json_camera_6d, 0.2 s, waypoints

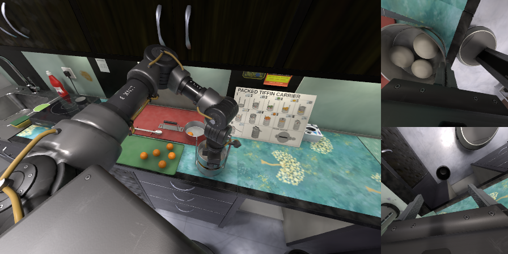R 605 313 152, 0 72 69, -84 -38 39, 110. L 92 164 611, 0 72 69, -14 68 -71, 3. Base. Head 33 44. Camera 658, 0 -72 -69
{"right": {"position": [0.605, 0.313, 0.152], "rotation": [-0.540, 0.584, -0.606, -0.842, -0.375, 0.388], "gripper": 0.110}, "left": {"position": [0.092, 0.164, 0.611], "rotation": [0.989, 0.103, -0.102, -0.145, 0.684, -0.715], "gripper": 0.003}, "base": [0.000, 0.000, 0.000], "head": [0.570, 0.768]}

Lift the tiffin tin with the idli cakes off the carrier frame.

{"right": {"position": [0.605, 0.313, 0.152], "rotation": [-0.540, 0.585, -0.605, -0.842, -0.375, 0.388], "gripper": 0.110}, "left": {"position": [0.091, 0.142, 0.589], "rotation": [0.989, 0.104, -0.102, -0.146, 0.687, -0.712], "gripper": 0.000}, "base": [0.000, 0.000, 0.000], "head": [0.570, 0.768]}
